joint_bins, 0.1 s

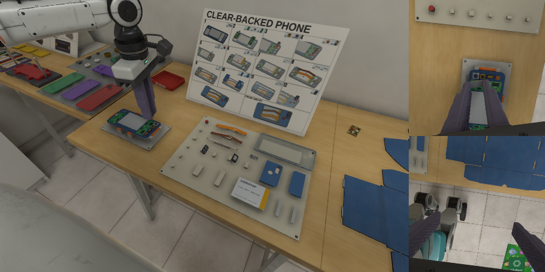R joints 170 58 -122 107 -41 115 -132, 279 -304 1199, 0 0 -100, 0 -100 0, 128. L joints 110 66 -108 96 98 -89 -47, 461 386 927, 0 0 -100, -97 -24 0, 21. Torso joints 316. Base. Head 28 46. Camera 141 38 1286, 61 33 -72, 47 -88 0

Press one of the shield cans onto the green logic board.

128 128 128 128 128 128 128 255 126 129 128 129 126 130 114 0 128 128 128 128 128 128
